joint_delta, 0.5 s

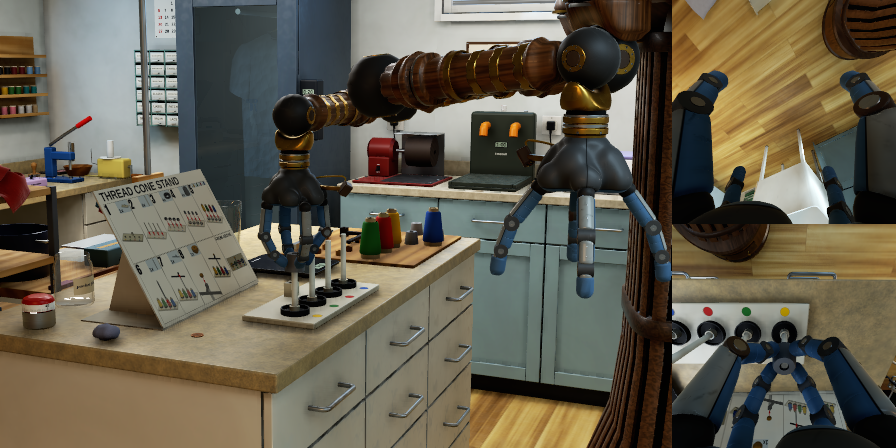R joints -10 78 -85 65 77 -89 41, 662 263 991, 0 0 -100, 84 54 0, 28, tips 0 -23 179, 23 0 179, 0 25 178, -25 0 178. L joints 27 84 86 119 -87 -97 -56, 150 747 1098, 0 0 -100, 0 -100 0, 195, tips 0 110 179, 110 0 179, 0 -110 179, -110 0 179. Torso joints 404. Base. Camera 248 2052 1376, 18 -97 -17, -98 -18 0

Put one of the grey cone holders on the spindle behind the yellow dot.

R489458482466471545484485t500512494i484499492m500483491r517500491 L500500500500499500500500 B500500500
